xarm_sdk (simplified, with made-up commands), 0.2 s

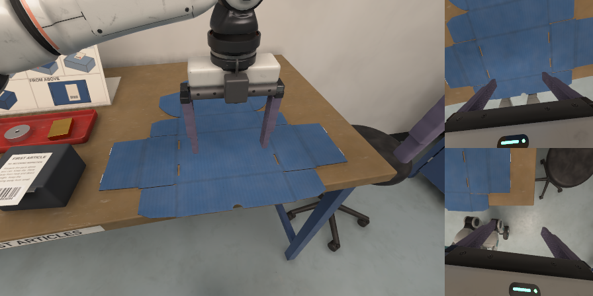R 332 -390 133, 2 5 -100, -7 -100 -5, 128. L 437 -54 88, 0 0 -100, 0 -100 0, 128. Base. Head -6 46. Camera 150 -8 374, 69 -7 -72, -10 -99 0
right.set_servo_cartesian([331.9, -389.9, 132.8, -177.3, -0.7, -4.0])
right.set_gripper_position(850)
left.set_servo_cartesian([437.0, -54.1, 88.0, 180.0, 0.0, 0.0])
left.set_gripper_position(850)
base.move(0.0, 0.0, 0.0)
head.move(-6.0, 46.0)

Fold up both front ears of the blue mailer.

right.set_servo_cartesian([329.5, -393.6, 125.4, -175.0, -0.7, -6.5])
left.set_servo_cartesian([437.1, -54.1, 87.8, 180.0, 0.0, 0.0])
base.move(-0.1, 0.0, 0.0)
head.move(-6.2, 46.0)
